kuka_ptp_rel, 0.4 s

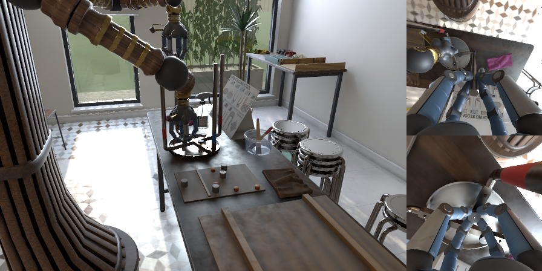R joints 7 57 -100 78 58 -75 -10, 572 138 66, 1 0 -100, 1 100 0, 23, tips 0 -21 178, 22 0 178, 0 22 178, -21 0 177. L joints 66 85 -89 122 86 -93 21, 571 314 424, 0 0 -100, -82 57 0, 14, tips 0 16 179, 17 0 179, 0 -17 180, -17 0 179. Torso joints 500. Base. Camera 301 -1199 685, 24 88 -40, 96 -26 1

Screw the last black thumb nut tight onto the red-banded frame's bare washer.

R: PTP_REL {A1 -0.22, A2 -0.20, A3 0.47, A4 -0.47, A5 0.00, A6 -0.41, A7 1.61}
R: GRIP(8.2)
L: GRIP(0.0)
